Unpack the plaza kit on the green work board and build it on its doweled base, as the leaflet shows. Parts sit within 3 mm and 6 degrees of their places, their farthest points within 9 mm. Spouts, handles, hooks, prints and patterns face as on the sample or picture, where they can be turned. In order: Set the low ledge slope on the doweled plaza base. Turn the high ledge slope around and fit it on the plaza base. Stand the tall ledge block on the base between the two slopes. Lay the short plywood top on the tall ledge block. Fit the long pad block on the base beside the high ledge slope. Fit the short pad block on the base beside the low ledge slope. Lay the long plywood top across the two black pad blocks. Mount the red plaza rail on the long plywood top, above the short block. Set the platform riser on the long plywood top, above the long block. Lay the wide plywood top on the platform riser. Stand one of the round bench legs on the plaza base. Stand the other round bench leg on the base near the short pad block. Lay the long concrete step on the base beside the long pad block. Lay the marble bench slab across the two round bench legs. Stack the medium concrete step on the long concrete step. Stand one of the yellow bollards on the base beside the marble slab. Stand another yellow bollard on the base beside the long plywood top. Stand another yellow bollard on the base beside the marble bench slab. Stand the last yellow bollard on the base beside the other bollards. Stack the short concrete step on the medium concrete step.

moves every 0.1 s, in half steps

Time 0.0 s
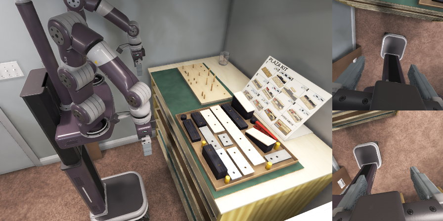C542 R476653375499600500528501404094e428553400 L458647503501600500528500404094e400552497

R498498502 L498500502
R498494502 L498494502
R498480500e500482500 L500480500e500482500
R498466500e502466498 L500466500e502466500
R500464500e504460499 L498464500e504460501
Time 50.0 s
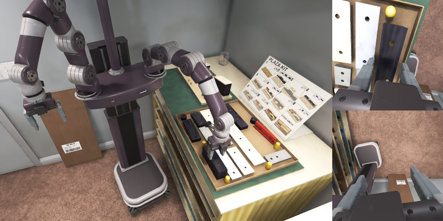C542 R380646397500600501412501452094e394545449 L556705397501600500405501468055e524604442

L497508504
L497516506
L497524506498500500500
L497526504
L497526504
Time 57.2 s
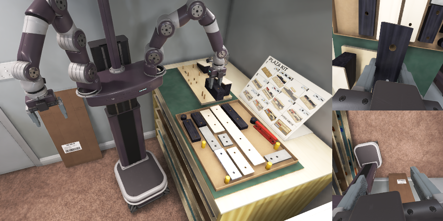C542 R379646402500600501412501453094e394545453 L573684515501600499404500470047e533569511

L517484615
L517484613
L517484613
L517484613
L518484611
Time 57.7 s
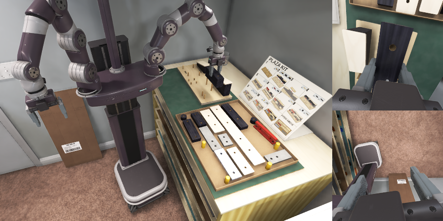C542 R379646402500600501412501453094e394545453 L578680545500600500404500470047e533571527

L516486605502502500500
L513492588
L510496576
L512504576502500498500
L515512589
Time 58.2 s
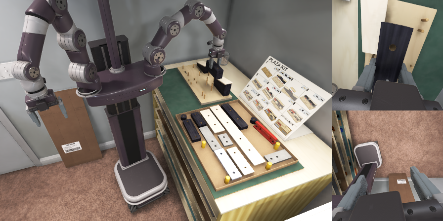C542 R379646402500600501412501453094e394545453 L581679566500600500404500471047e534578539

L515518599
L516520607
L515522603
L513522588
L509522558
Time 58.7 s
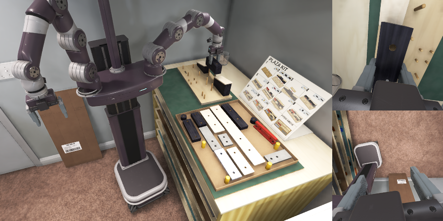C542 R379646402500600501412501453094e394545453 L585686593500600500404500471047e537594554

Re500502500 L504520529e507530521
L501510508e507512511
L498502500500502500500e504506503
Le502504500
hold
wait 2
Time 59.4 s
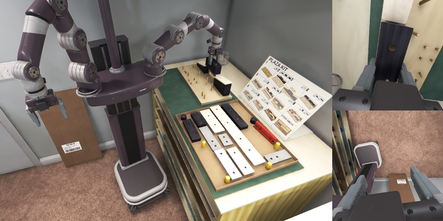C542 R379646402500600501412501453094e394546453 L586689596500600500404500472047e538599557

L499496496
L499496494
hold
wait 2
L498498498
L500502500
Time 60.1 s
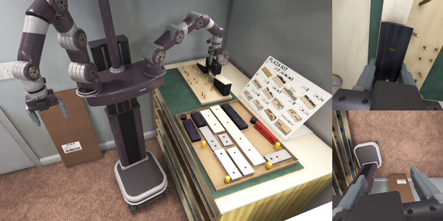C542 R379646402500600501412501453094e394546454 L586689595500600500404500472047e538598557

L500506500500498498500
L498506500
L498506500
L498506500
L498508498
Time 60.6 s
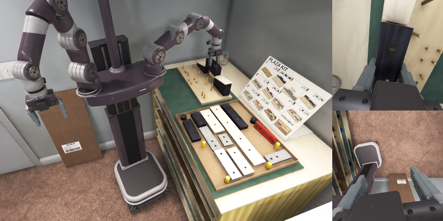C542 R379646402500600501412501453094e394546454 L586691596501600500404501471047e539600557

L498508498
L498510498
L498514498
L500514498
L500514498
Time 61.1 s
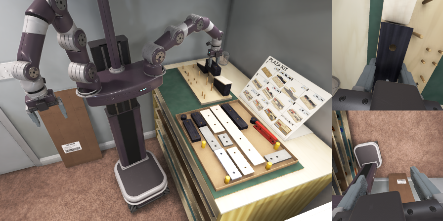C542 R379646402500600501412501453094e394546454 L586693596501600501404501471047e539602557

L500516498
L500516498
L500516498
L500516498
L500518498
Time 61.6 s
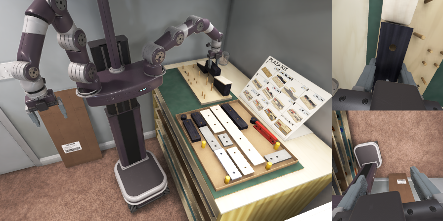C542 R379646402500600501412501453094e394546454 L586696596501600501404501471047e539604558

L500518498
L500518498
L500516498
L500516498
L500516498
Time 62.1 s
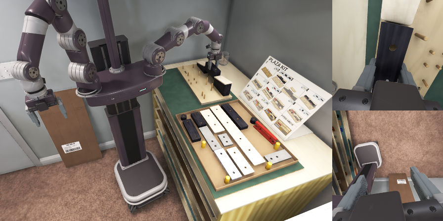C542 R379646402500600501412501453094e394546454 L586699596501600501404501471047e540606558

L500518498
L500518498
L500518498
L500516498
L500516498
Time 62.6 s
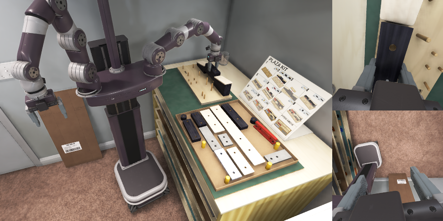C542 R379646402500600501412501453094e394546454 L586702596501600501404501471047e540608558

L500518498
L500518498
L500518498
L500516498
L500516498
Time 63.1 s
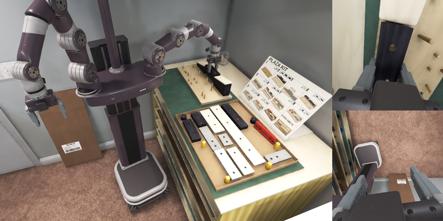C542 R379646402500600501412501453094e394546454 L586706596501600501404501471047e541611559

L500518498
L500518498
L500518498
L500516498
L500516498
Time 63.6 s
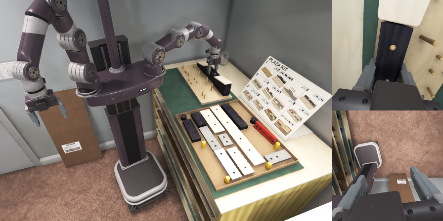C542 R379646402500600501412501453094e394546454 L586709596501600500404501471047e541613559

L500518498
L500518498
L500518498
L500520498
L500526498
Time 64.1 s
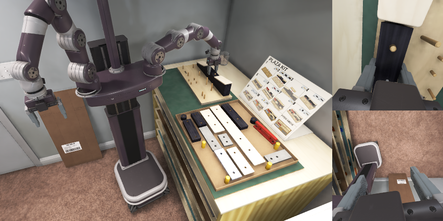C542 R378646402500600501412501453094e394546454 L586710596501600500404501471047e541615559

hold
L500522498
L500516498
L500512498
L500506498
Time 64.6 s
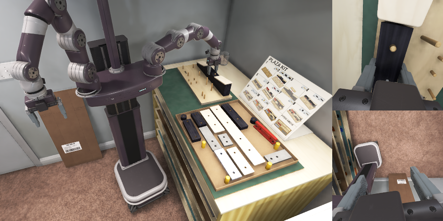C542 R379646402500600501412501453094e394546454 L586710596501600501404501471047e541615559

L500502498
L500498498
hold
hold
L498496498
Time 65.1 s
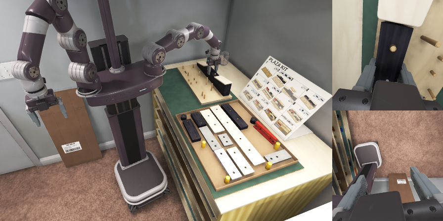C542 R379646402500600501412500453094e394546454 L586710596501600501404501471047e541614559

hold
hold
hold
hold
L498498498500500500510
L498498498500500500508
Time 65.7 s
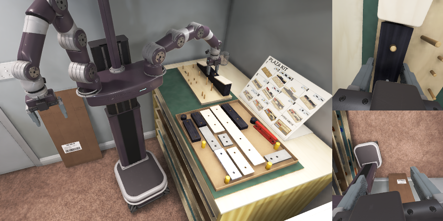C542 R379646402500600501412501453094e394546454 L586710596501600501404501471057e541614559

hold
hold
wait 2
L500488498
L500474498
L498452498
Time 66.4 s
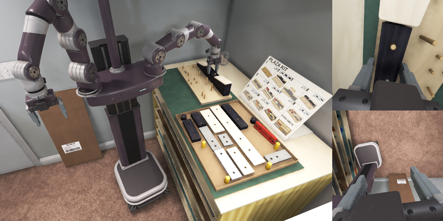C542 R379646402500600501412500453094e394546454 L586707596501600500404501471055e541612559

L498440498
L498446498
L498462498
L498480498
hold
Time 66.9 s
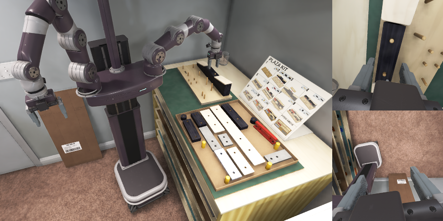C542 R379646402500600501412500453094e394546454 L586697596501600501404501471055e539604558

hold
hold
B501500500
B510499500
B525496501
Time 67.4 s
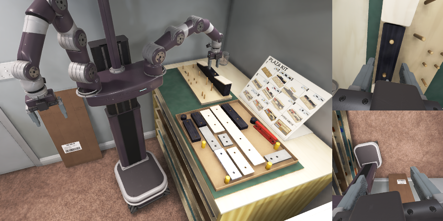C542 R379645401500600500412500453094e394546452 L586697594501600500404501471055e540604556

B539494502
B546494502
B543494502
B532495501
B515498501
